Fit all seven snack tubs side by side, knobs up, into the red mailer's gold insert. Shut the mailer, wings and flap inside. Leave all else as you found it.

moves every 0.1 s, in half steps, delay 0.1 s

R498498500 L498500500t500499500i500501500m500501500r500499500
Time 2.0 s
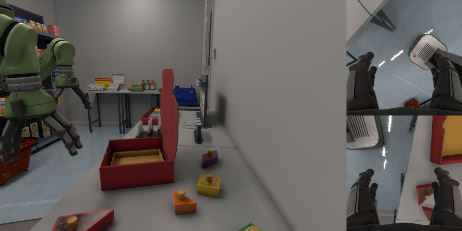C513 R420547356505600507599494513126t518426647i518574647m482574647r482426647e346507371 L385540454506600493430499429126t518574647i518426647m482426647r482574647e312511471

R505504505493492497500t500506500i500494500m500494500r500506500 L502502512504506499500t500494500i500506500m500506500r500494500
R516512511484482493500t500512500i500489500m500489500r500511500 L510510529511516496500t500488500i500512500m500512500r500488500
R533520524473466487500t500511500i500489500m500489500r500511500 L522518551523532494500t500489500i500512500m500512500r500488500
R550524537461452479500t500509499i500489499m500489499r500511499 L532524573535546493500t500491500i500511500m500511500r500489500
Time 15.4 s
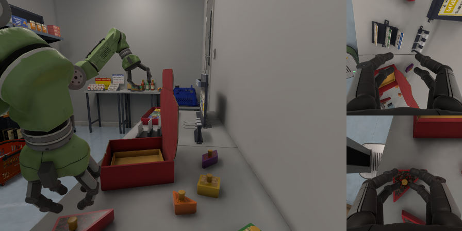C513 R451560329489593536596501527023t518480647i518520646m482520646r482480646e383518293 L461514485552585490585450518046t518531646i518469646m482469646r482531646e395506438

hold
hold
R498512500
R498528502
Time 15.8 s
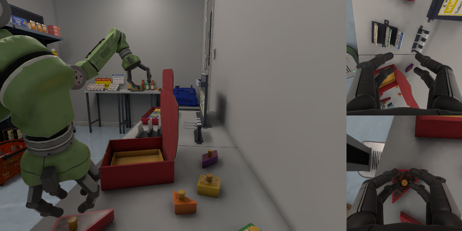C513 R451561329489593536596500529023t518480647i518520646m482520646r482480646e383519293 L461514485552585490585450518046t518531646i518469646m482469646r482531646e395506438

R498532500
R498528498
R498518498
hold
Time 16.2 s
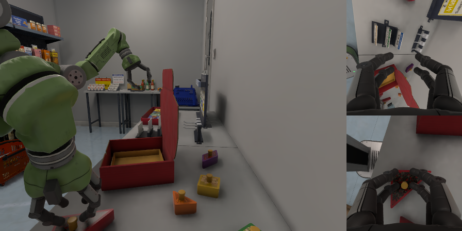C513 R450567329489593536596500529023t518480647i518520646m482520646r482480646e382522293 L462514485552585490585450518046t518531646i518469646m482469646r482531646e395506438

hold
R498498498
Rt500503500i500498500m500498500r500502500
Rt500505500i500496500m500496500r500504500
Rt500505500
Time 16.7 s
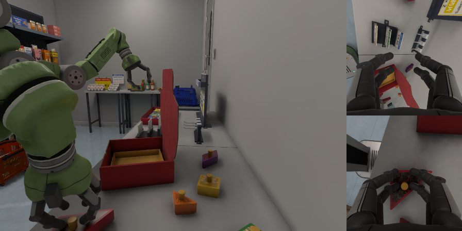C513 R450568329489593536596500529021t518482647i518519646m482519646r482481646e382522293 L461514485552585490585450518046t518531646i518469646m482469646r482531646e395506438

Rt500505500i500496500m500496500r500504500
Rt500505500i500496500m500496500r500504500
Rt500505500i500496500m500495500r500504500
Rt500505500i500495500m500501500r500505500
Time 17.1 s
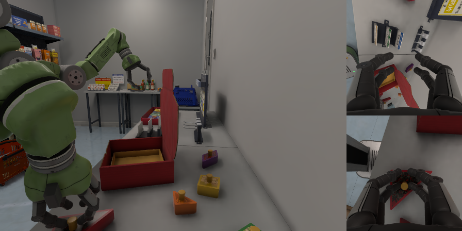C513 R450568329489593536596500529010t518488647i518514646m482515647r482485647e382522293 L461514485552585490585450518046t518531646i518469646m482469646r482531646e395506438

Rt500505500i500495500m500501500r500499500
Rt500505500i500495500
Rt500504500i500495500r500499499
Ri500495500
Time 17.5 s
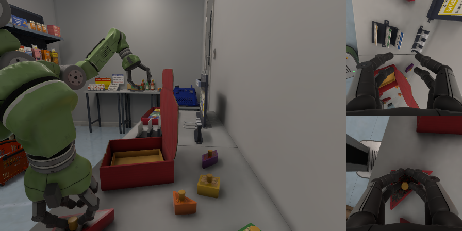C513 R450568329489593536596500529000t518494647i518509647m482517647r482485647e382522293 L461514485552585490585450518046t518531646i518469646m482469646r482531646e395506438

Ri500498499m500497499r500502499
R498496500t500504498i500495497m500493498r500506498
R501482506500502500500i500495497
R505466519500508500500
R512450540500520500500
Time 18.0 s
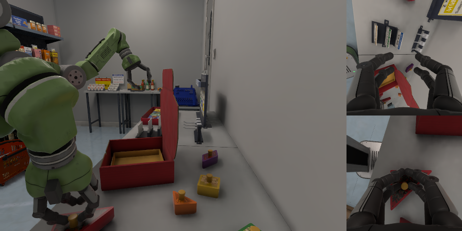C513 R451566330490593536596500527000t518495646i518508646m482515647r482486646e382521293 L462514485552585490585450518046t518531646i518469646m482469646r482531646e395506438

R517442557500530500500
R520440562502536498500
R520446562502538498500
R521452560502540500500
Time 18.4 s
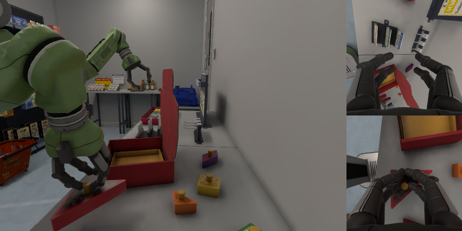C513 R454556341497593537600500509000t518496646i518508646m482515647r482486646e385518294 L461514485552585490585450518046t518531646i518469646m482469646r482531646e395506438

R521454560500540500500
R523458560500540500500i500496498
R526464565500540498500t500503498
R529472570502540498500
